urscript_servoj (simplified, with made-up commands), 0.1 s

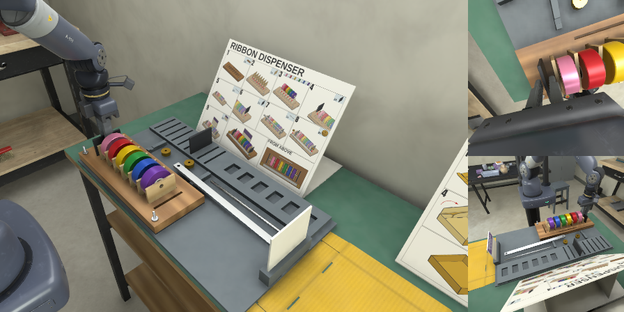R joints -35 44 89 0 47 35, 431 261 82, -1 -1 -100, 0 -100 1, 16. Torso joints 539. Base. Camera 121 -549 637, 55 56 -61, 72 -70 1
servoj([-0.6114, 0.7627, 1.5612, -0.0005, 0.8270, 0.6137])
rq_move(218)
set_torso([0.539])
set_base([0.000, 0.000, 0.0000])

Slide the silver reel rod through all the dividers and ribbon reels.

servoj([-0.6087, 0.7131, 1.5535, -0.0008, 0.8828, 0.6110])
set_base([0.000, 0.000, 0.0002])
